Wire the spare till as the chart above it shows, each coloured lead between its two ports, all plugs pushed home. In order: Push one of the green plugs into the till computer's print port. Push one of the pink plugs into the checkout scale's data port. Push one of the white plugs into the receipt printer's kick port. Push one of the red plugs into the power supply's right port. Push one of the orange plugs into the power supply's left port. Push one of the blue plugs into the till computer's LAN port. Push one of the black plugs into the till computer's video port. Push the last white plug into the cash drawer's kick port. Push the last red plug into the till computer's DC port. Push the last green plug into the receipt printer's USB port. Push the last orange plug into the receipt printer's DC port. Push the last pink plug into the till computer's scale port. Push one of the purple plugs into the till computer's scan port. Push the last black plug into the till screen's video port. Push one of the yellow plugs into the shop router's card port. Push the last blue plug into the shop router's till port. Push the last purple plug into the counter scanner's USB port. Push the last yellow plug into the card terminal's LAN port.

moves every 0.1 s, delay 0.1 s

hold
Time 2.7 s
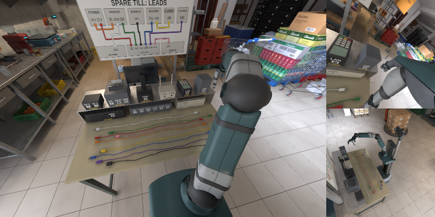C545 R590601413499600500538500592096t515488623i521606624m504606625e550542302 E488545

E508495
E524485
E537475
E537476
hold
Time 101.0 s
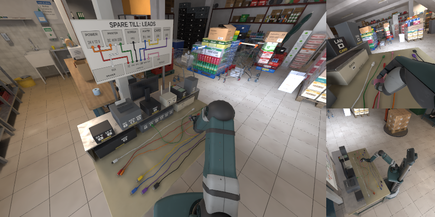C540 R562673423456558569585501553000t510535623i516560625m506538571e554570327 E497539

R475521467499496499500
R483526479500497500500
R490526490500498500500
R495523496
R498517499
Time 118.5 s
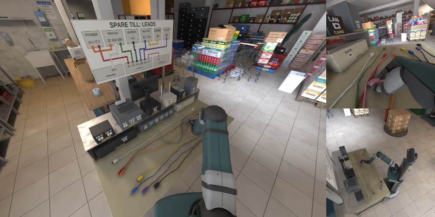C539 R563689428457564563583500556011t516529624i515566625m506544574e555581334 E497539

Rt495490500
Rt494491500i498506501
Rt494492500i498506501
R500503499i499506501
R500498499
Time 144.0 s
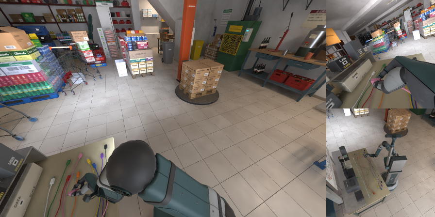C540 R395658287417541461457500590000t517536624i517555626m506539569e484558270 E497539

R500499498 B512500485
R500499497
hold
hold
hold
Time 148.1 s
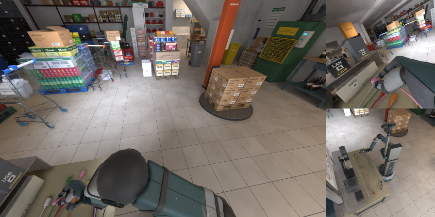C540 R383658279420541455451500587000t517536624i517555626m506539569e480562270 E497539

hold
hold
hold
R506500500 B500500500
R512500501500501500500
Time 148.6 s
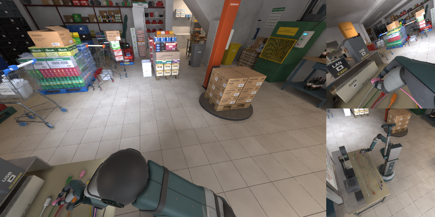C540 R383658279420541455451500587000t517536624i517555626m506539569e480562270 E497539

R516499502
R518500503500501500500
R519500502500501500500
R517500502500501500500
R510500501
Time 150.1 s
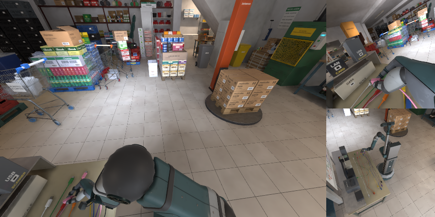C540 R393658280419541457453500588000t517536624i517555626m506539569e484558269 E497539

B563502538
B565502539
B563502538
B559502536
B551501532
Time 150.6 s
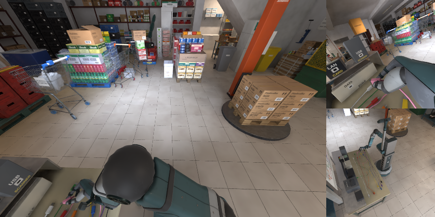C540 R393658280419541457453500588000t517536624i517555626m506539569e484558268 E497539

B542501525
B530501519
B517500511
R501499500
R501499500
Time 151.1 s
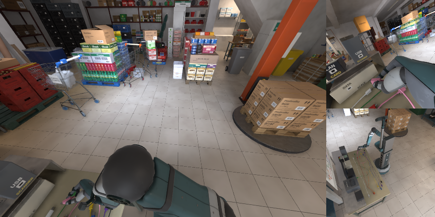C540 R393658280420541457453500588000t517536624i517555626m506539569e484558270 E497539

hold
hold
R504500497 B500500500
R508500493500499500500
R512500490500498500500
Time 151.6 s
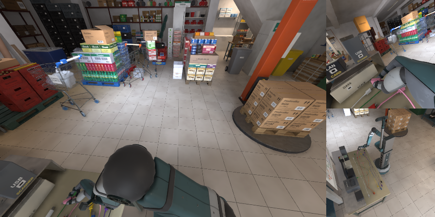C540 R395658279420541457453500588000t517536624i517555626m506539569e484558271 E497539

R514500488500498500500
R516500486500498500500
R516499485500497500500
R515500486
R512500489500498500500
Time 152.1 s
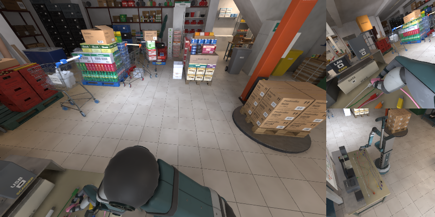C540 R402658273421541454449500586000t517536624i517555626m506539569e486556268 E497539

R507500493
hold
hold
hold
hold
B504500502
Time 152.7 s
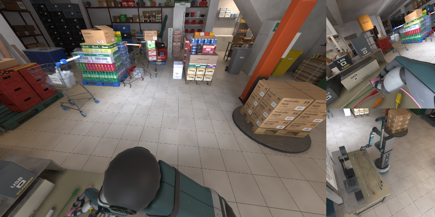C540 R405658270422541453448500586000t517536624i517555626m506539569e487555267 E497539

B513500508
B526500516
B539501524
R500500501 B549501531
B557502535
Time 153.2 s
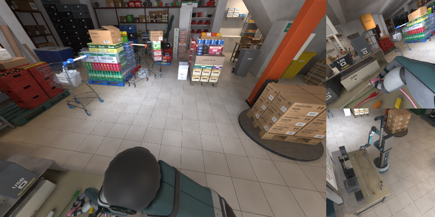C540 R405658270422541453448499586000t517536624i517555626m506539569e487555266 E497539

R500500499 B562502539
B564502540
R500500500500500500500 B563502539
B561502538
B554502534
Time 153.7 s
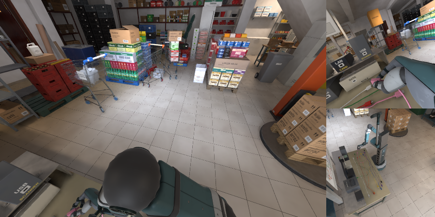C540 R405658270422541453448500585000t517536624i517555626m506539569e487555265 E497539

B545501528
B533501520
B521501513
R501500500
hold
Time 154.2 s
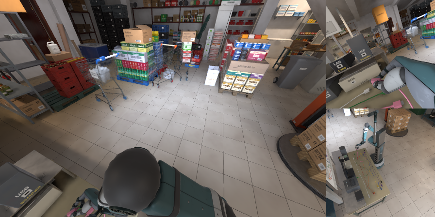C540 R405658270422541453448500585000t517536624i517555626m506539569e487555266 E497539

hold
R500500500
hold
hold
hold
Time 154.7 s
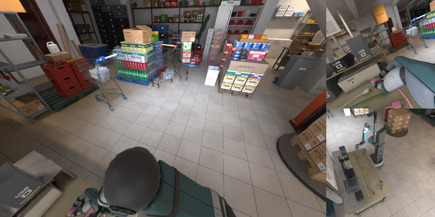C540 R405658270422541453448500586000t517536624i517555626m506539569e487555267 E497539

hold
R498501498493502499500
R496501495486504497500
R495502493483504496500
R495501493483505497500
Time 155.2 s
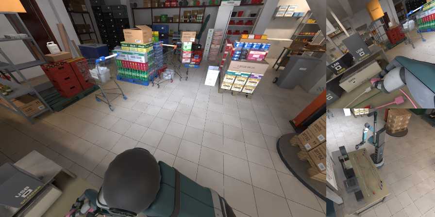C540 R404659269421537450451512586000t517536624i517555626m506539569e487555267 E497539

R495502493483505497500
R495502493483505496500
R495501493483506496500
R495501493483506496500
R495502493484506495500
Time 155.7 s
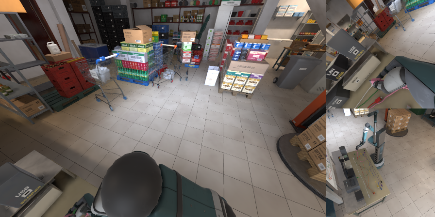C540 R401659265418525449461542582000t517536624i517555626m506539569e487554264 E497539

R495502493484506495500
R495501493484507495500
R495501493484507495500
R495501492484508495500
R494501492484508495500
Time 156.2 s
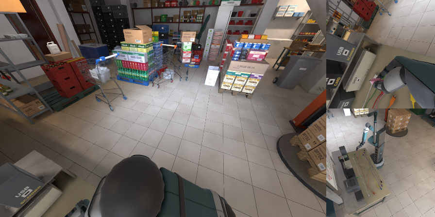C540 R398660261413517453476568569000t517536624i517555626m506539569e488553262 E497539

R494501491485508495500
R494502491485508495500
R494502491485508495500
R493502490485509494500
R492502489486509494500
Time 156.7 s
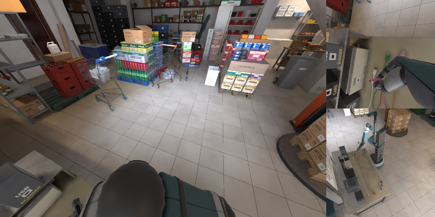C540 R394661257408513463492587550000t516536624i517555626m506539569e489553259 E497539

R491504488486509494500
R489505487486509494500
R487506485486510493500
R482510481487509493500
R477515477488508493500
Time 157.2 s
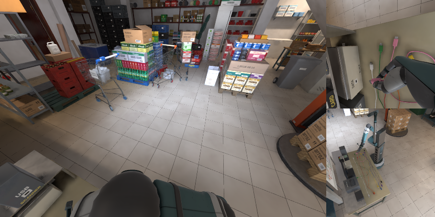C540 R388664251404516476510596525000t516536624i517555626m506539569e487555256 E497539

R471520475492504495500
R466524475496500498500
R462525478
R461523485
R464517495
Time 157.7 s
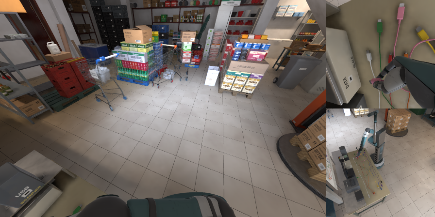C540 R370675239404519478516598514000t516536624i517555626m506539569e474568251 E497539

R469510503500500502500
R476506507500501502500
R482504507500501501500
R486502506500501501500
R490501505
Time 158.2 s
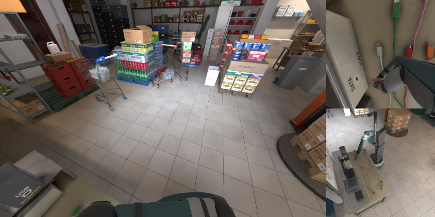C540 R356680241404518480515598514000t516536624i517555626m506539569e466581250 E497539

R495501503
hold
hold
R501500500500500500500
hold
hold
R500499500
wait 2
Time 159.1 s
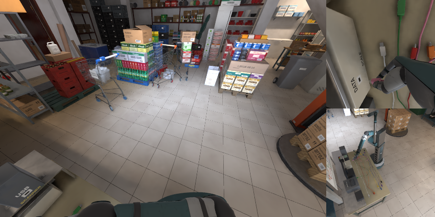C540 R354680242403517480514598514000t516536624i517555626m506539569e465583251 E497539

hold
hold
R500500501
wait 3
E506500
E523500
E551501
E582502
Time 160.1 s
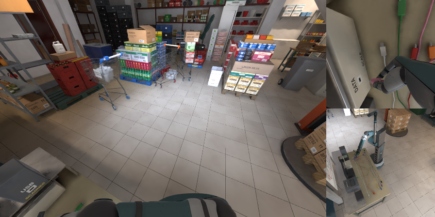C540 R355680249403517485515598514000t516536624i517555626m506539569e466583253 E500539

E612503
E636504
E653505
E662505
E663505
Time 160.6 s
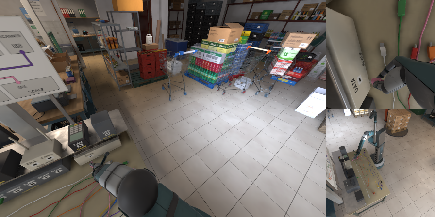C541 R397680332413517547520598502000t516536624i517555626m506539569e489582268 E537540

E656505
E640504
E617503
E587502
E554502
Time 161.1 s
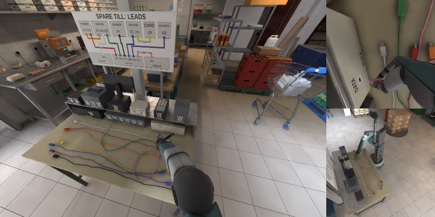C542 R499680374470517594516598487000t516536624i517555626m506539569e520582265 E581542

hold
hold
hold
hold
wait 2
R506498507498501500500
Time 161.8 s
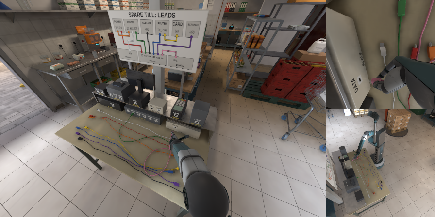C542 R519679373483517597514598485000t516536624i517555626m506539569e525582262 E589542

R511498515496502500500
R510499516497502500500
R507500513
R505499509
R504499507
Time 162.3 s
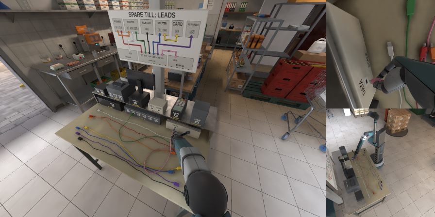C542 R522679379485521597514597481000t516536624i517555626m506539569e526586263 E589542

R503500505
R502500504
R502500504500501500500
R502499505
R503499506
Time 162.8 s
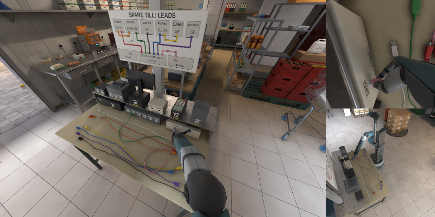C542 R524679381486521597514597481000t515537624i517556626m506539569e527588265 E589542

R503498506
hold
hold
R502498506
hold
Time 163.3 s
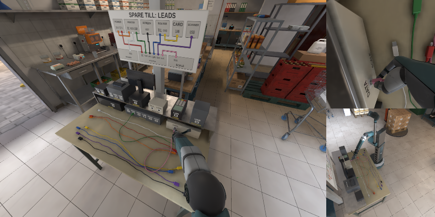C542 R524680382486522597514597480000t514537623i516556626m506539569e527589265 E589542

hold
R500499500
R498500495501500500500
R498501496
R498502498
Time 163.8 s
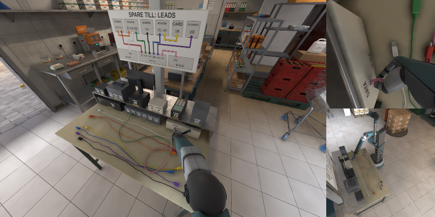C542 R524680381486521597513597481000t514537624i516556626m506539569e527588264 E589542

R499502501
R500501503500500500500
R499499503
R498498502
R498497502
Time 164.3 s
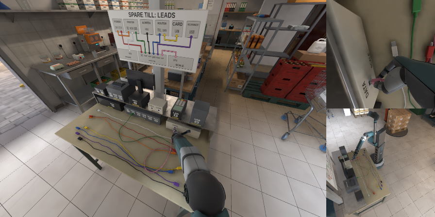C542 R523680381486521597513597481000t515537624i517556626m506539569e527589265 E589542

R499496501
R500495500
R502496499
R504497499
R505499499
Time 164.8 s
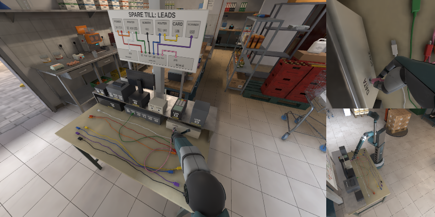C542 R523679381486521597513597481000t515537624i516556626m506539569e527588264 E589542

R504501499
R503503499
R502504500
R500503501
R499500501
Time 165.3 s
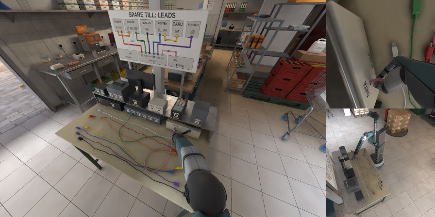C542 R524680381486521597514597481000t515537624i516556626m506539569e527588265 E589542

R499498502
R500498503
R500498504
R501498505
R502498506
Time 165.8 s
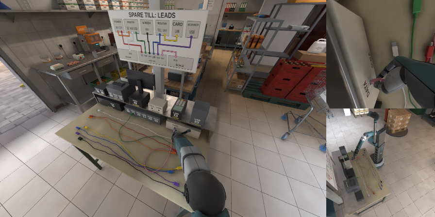C542 R524680382486521597513597481000t514537624i516556626m506539569e527589265 E589542

R502498506
hold
hold
R503498505
hold
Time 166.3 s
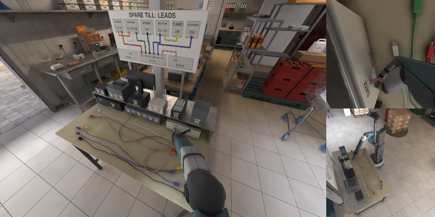C542 R524680382486521597513597481000t514538623i516557626m506539569e527589265 E589542

hold
hold
R502498507
R503498508
R503498508501501500500
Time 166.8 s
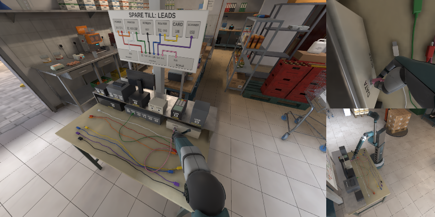C542 R524680382486521597514597481000t513538623i516557626m506539569e527589265 E589542

R504498508
hold
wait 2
R502498507
hold
hold
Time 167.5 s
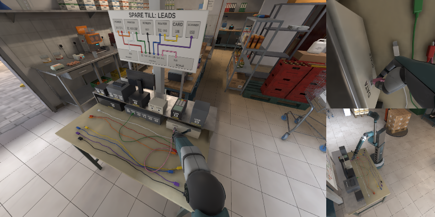C542 R525680383487521597513597481000t512539623i516558626m506539569e527590266 E589542

hold
R498498500501499500500
R495498493
R495499490500499500500
R495499487
R493500482499499500500
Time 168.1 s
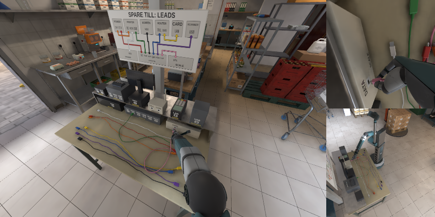C542 R523679379486520597513597481000t514538623i517557626m506539569e526587264 E589542

R490500478499498500500
R493500484
R497499494
hold
hold
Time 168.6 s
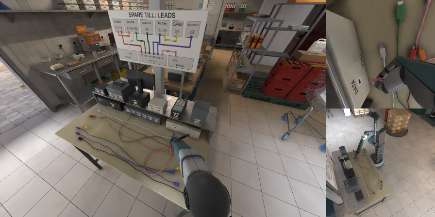C542 R520679372484521596514597481000t514538623i517557626m506539569e525581261 E589542

hold
hold
hold
R498497495
R496493489500499500500
R493490484500498500500
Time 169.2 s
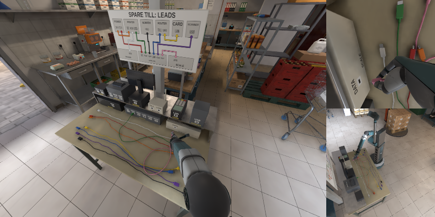C542 R519679372484521596514597481000t514538623i517557626m506539569e525580261 E589542

R491487480500498500500
R490484473500498500500
R492480467499498500500
R500479462
R510480460498501500500
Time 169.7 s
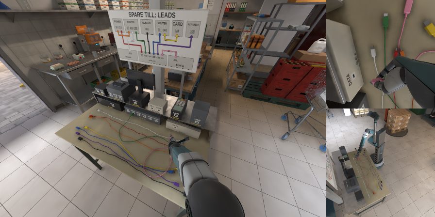C542 R515671359481522596515597481000t514538623i517557626m506539569e523568253 E589542

R520483461497504500500
R528485464497505500500
R534488466497506500500
R537490468496507500500
R538490469496507500500
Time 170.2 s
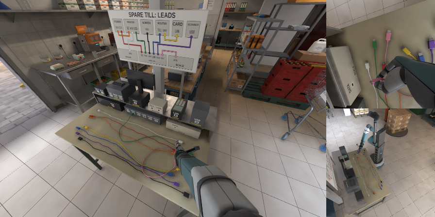C542 R526663339487525596513596476000t514538623i517557626m506539569e528553240 E589542

R537490470496507500500
R534492473497507500500
R530493477497506500500
R524495482498505500500
R518496487498504500500
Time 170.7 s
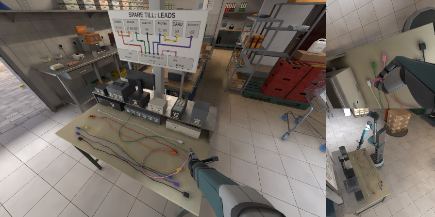C542 R543658324498531595510595469000t514538623i517557626m506539569e534546229 E589542

R511498493
hold
hold
hold
B500500500
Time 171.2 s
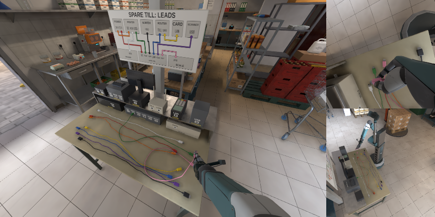C542 R548657321501533594509594467000t514538623i517557626m506539569e535544226 E589542

B497500508
B491500524
R498499500 B483499544
R497499500 B478499561
B474498572
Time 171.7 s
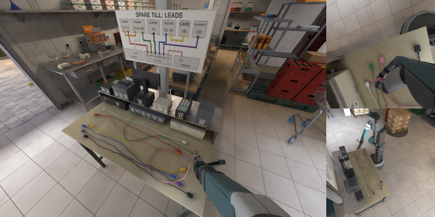C542 R548657321501533594509594467000t514538623i517557626m506539569e534544226 E589542

R500500500 B472498578
R499500500 B472497578
B474497573
B478498561
B484498544
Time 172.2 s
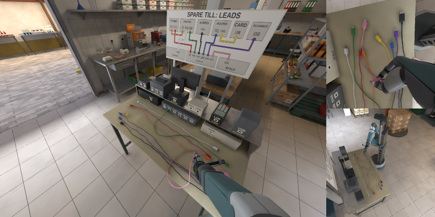C542 R548657321501533594509594467000t514538623i517557626m506539569e535544226 E589542

R502500499 B491499526
R502500499
R502500499
hold
hold
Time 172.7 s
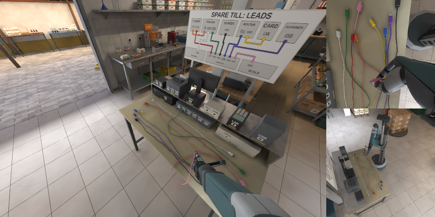C542 R548657321501533594509594467000t514538623i517557626m506539569e535544226 E589542

hold
hold
hold
hold
R511500507500502500500
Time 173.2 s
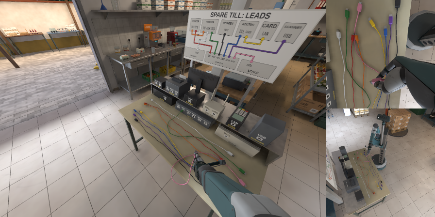C542 R548657321501533594509594467000t514538623i517557626m506539569e535544226 E589542

R522501515500504500500
R532502523500505500500
R539502526500506500500
R543504527500507500500
R545507526501507500500
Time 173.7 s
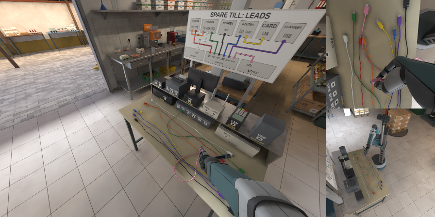C542 R561658329508533594507594466000t514538623i517557626m506539569e540548232 E589542

R546512523501508500500
R546517518500508500500
R545523513500507500500
R544528510501507500500
R543528511501507500500
